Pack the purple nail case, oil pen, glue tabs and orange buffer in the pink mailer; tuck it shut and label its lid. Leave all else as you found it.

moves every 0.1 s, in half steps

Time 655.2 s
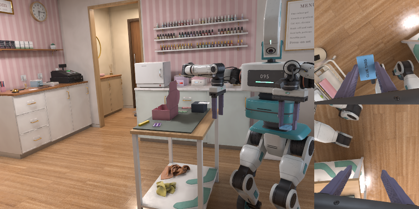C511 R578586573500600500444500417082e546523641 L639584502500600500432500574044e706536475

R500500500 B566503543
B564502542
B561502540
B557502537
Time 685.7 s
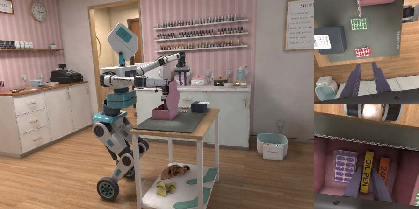C511 R513617722500600500537501593027e467540664 L554564780507598520406500534031e512509832

R500462500 L487500469
R500434500 L478500443
R498410500 L469500421
R495398495500504500500 L463500410e504490432
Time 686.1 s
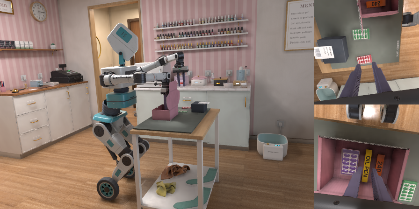C511 R513601722500600500538500593027e467533663 L549564767507598520406500534031e513509823

R488400486500510500500 L462500408e499488427
R474414463498524498500 L463500410
R460430442496540497500 L466500415
R451438430494548497500 L475500437
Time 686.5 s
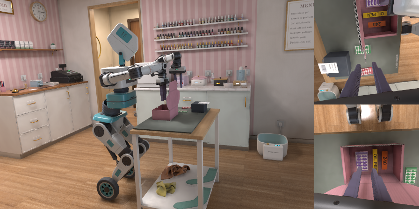C511 R506582712502600498558501582027e461523656 L541564747507598520406499534031e513507806

R450442426494550497500 L485500461
R450444426494550497500e442462451 L493500481
R448444426494550497500
R450442426494552497500
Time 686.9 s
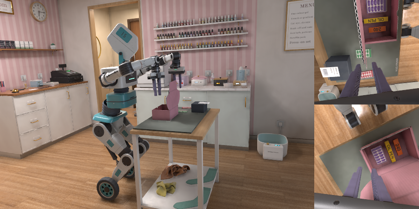C511 R495569696504600493584500554027e447515644 L539564744507598520406500534031e512508801

R459444424494554499500e436456470 L500500502500502500500
R488450421492560499500e451452487
R524458421490566498500e477454506 L500500500
R561478434490564500500e514466527
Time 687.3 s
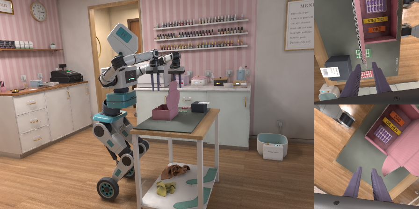C511 R495559678501599486600501509027e437506641 L539564744507598520406500535031e512508802

R583494454492556501500e547482543
R586512487492554501500
R574526515490552500500
R549530531492540499500
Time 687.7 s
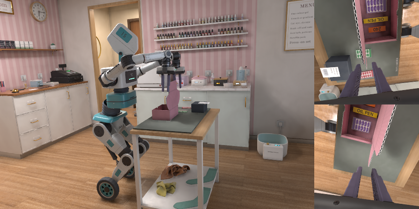C511 R512562677492598481595501468027e450504652 L539564744507598520406500535031e512508802

R525524533496524499500
R511514520498510500500
hold
R502502502500500498500
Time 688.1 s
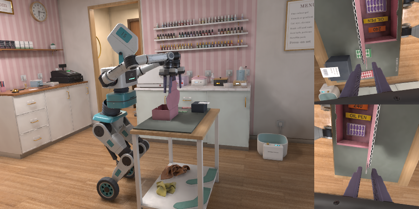C511 R514564680491598481592501461027e455505657 L539564744507598520406500535031e512508802

R500500500
R500502500 L502502500
R500510498500498500500 L504510503500502500500
R501520496500496500500 L503520505500504500500
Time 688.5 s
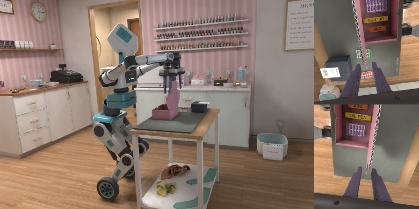C511 R514566680492598481592500462027e454505656 L540566744507598520407500536031e512508802

R499534494 L505532507500504500500
R497542493 L505540509e506510513
R497534493 L503534507e504508511
R499522496 L501522504
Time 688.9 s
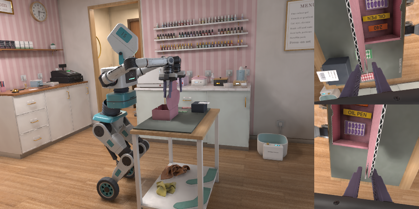C511 R514573679492598481593500462027e454509654 L540573746507598520407500537031e514511804

L502512502
R500502500
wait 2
R500500500500500500474 L500498500500500500469
hold
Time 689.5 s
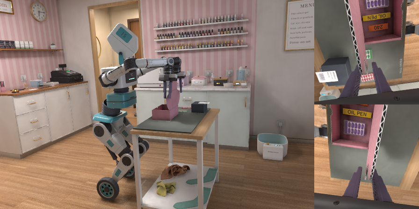C511 R513574679492598481593500462027e454509654 L541574746507598520407500537031e514511805

hold
hold
hold
hold
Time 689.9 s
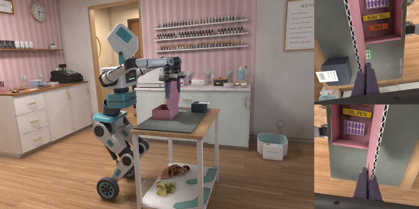C511 R513574679492598481593500462002e454509654 L541574746507598520407500537002e514511805

R496500501500510500500 L496500501500490500500
R489500506500528500500 L487500504500472500500
R484500511500546500500 L481500505500454500500
R481500515500560500500 L475500502500442500500
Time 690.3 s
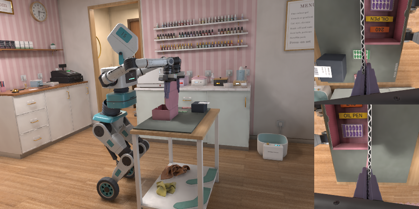C511 R511574680488598483583500445002e454509654 L538574747504598521402500518002e514512805

R480500521500570500500 L472500499500430500500e499496496
R479500525500576500500 L468500494500422500500e496494497
R483500529500580500500e499490504 L467500490500420500500e498496498
R488500532500582500500e499490504 L468500484500418500500e498498500
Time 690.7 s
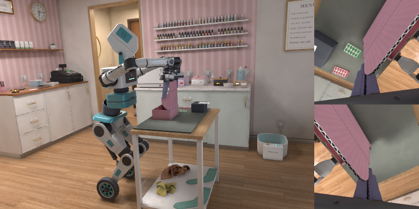C511 R507574685481598491540500409002e454508654 L532574746493598519407500462002e514511804

R490500535500582498500e494492499 L469502480498418498500e499496508
R492504535499578492500e486490489 L469504480495422493500e498490520
R489508537499570484500e471484479 L467510482488430486500e497484538
R483512536497562473500 L466514486483438479500e495478552
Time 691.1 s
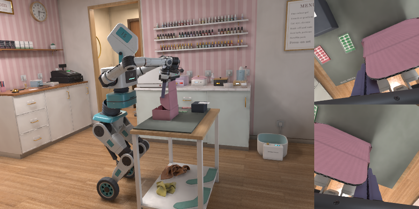C511 R505575692486599501483498402002e450505652 L525575742490599509444502417002e513508809

R478518531494548466500 L467520492481452472500
R478524522493530462500 L467524500480470466500
R475528516489514459500 L470528507480486462500
R474532512487506461500 L472532509483494460500
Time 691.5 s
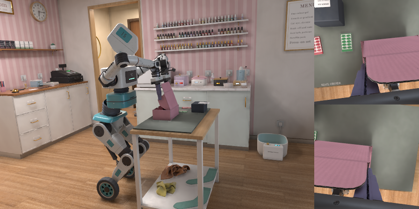C511 R500580698516599494459501409002e440500646 L518580742515599493466498406002e511503821

R476534510486502463500 L476534510484498463500
R478534508486500465500 L480534509486500465500
R481530507487500469500 L482530507488500467500
R487526504490502474500 L487524506490498474500
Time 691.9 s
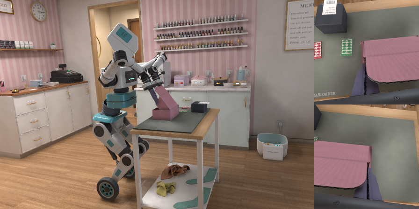C511 R495587700543589484459503409002e439497648 L513587744542589482466497406002e510501821

R493518503495502483500 L493518503493498482500
R496510501497500493500 L498508502497500493500
hold
hold
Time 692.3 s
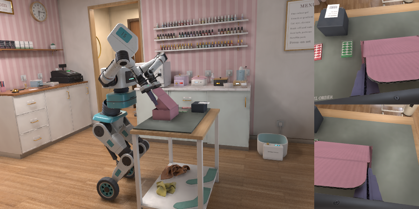C511 R494589700550585481459503409002e441497649 L512590744549585479466497406002e510501819

hold
R500502500502500500524
hold
hold
hold
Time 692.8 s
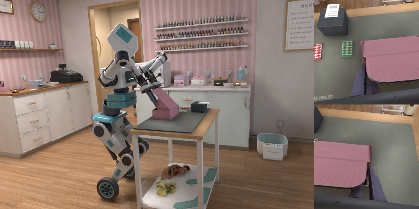C511 R494590700550585482460504409023e441497649 L512590744549585479466497406002e510501819

hold
hold
R496496501500500502500
R487492506501500506500
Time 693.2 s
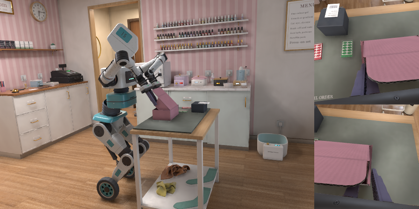C511 R493589700549585482459503409026e441497649 L512589744548585479466497406002e510501819

R473486503505500515500e475486491
R456478496510500526500 Le496494497
R451474477517500529500
R462478449523502529500
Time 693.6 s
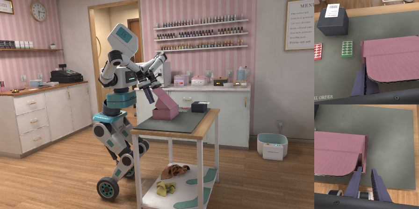C511 R484584697532594491458505409026e431496643 L512589744549585479466497406002e510500819

R477478449542506524500
R487474481568512516500
R493468505586518509500
R496462509590520508500
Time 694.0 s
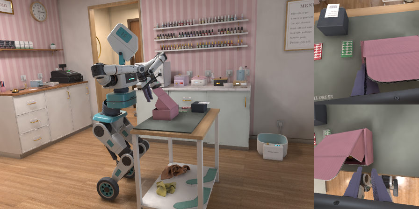C511 R482578693523589539447546428026e406516627 L512589744548585479466497406002e510500819

R498456510590520508500
R499454508590518510500
R501454508590518510500
R506454511590520508500
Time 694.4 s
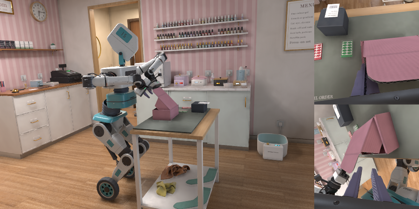C511 R482568695528546584436574480026e390531624 L512589744548585479466497406002e510500819

R516464523588518508500
R529482542582516507500e527520497
R536496551560514505500e548516494
R530498550526508503500e543508498
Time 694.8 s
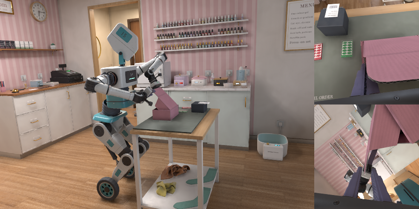C511 R488565704537500593433570526026e394537624 L512590744549585479466497406002e510500818

R519498544506502501500
R510498532
R505500517
hold
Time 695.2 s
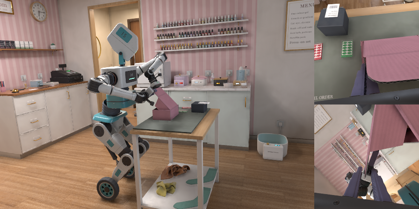C511 R490565710537500593433569527026e399537624 L512589744549585480466497406002e510500818

R500498502
hold
hold
R500500500500500500474 L500500500498500500540
L500500500498500500540
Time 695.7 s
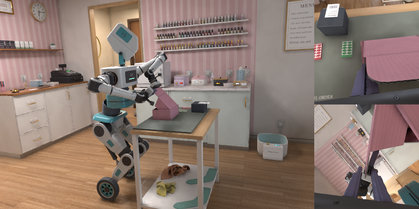C511 R490565710537500593433569527025e399537624 L512589744549585479466496406002e510500819

L500500500500500500540
L500500498500500500540
L500500498500500500540
L500500500500500500524
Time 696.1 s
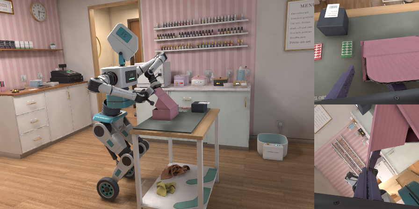C511 R490564710537500593433570527002e399537624 L512589744549585479466497406072e510500818

hold
hold
R500502498 L495498503502500502500
R503502496500498500500 L484494507503498507500
R505502497 L473488524505498517500
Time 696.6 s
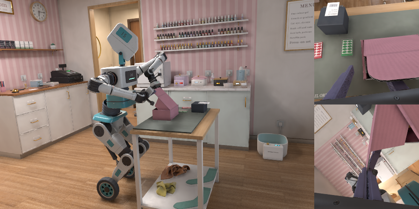C511 R490564710537500593433570526002e399537624 L510589745547586480467497406072e509500819

R505502497 L466484545511498528500
L478484565514502533500
L510490579514506533500
L532500563510528526500
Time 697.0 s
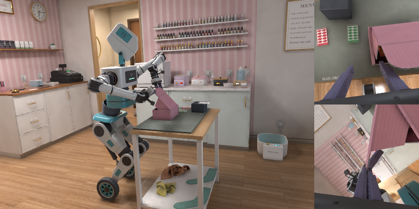C511 R490564709536500593433570526002e400537624 L507586758526596488466498406072e507502837

L533508522502564511500e491544574
L530512491496590499500e495544550
L528512481493598495500e498542536
L526510480493598495500e502540525
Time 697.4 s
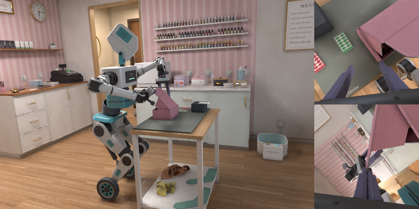C511 R490564710536500593433570526002e400537624 L514588759511596476419494442072e506512850

L526510480493596495500e506536511
L523516474491596494500e514534492
L519524463491594494500e523530472
L514532458493578495500
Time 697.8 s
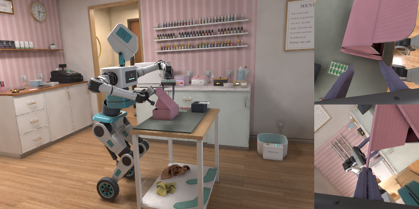C511 R490564710536500593433570526002e399537624 L519591753492594468401496511072e509520848

L508542457495554495500
L502540468496530497500
L499528484
R500504498495500491500 L499516494500502498500
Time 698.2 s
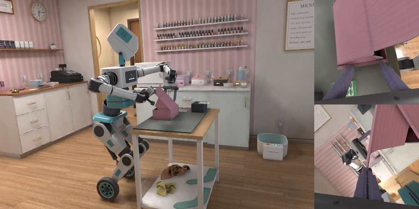C511 R490564709536500593433570526002e399537624 L519599746485594469407498537072e514525840

R498508500489500472500
R498514500482500452500
R500520500475500437500
R502524500471502426500e504510501
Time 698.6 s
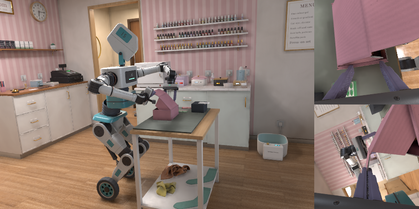C511 R489567710535500594460590515002e399540624 L519599746486594469407499537072e514525840

R506530499468504417500
R509534497466504415500
R511538498466502415500
R513536496467502421500
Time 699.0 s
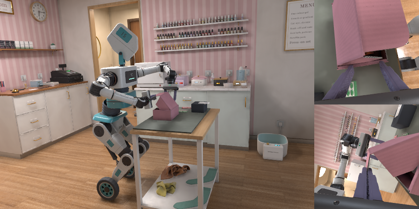C511 R490574709535500593521597492002e401544624 L520599746487594468407499537072e514525840

R515530497473502432500
R506518499484502463500
R491506506501502504500
R480500511510502532500e488484498 L499498504
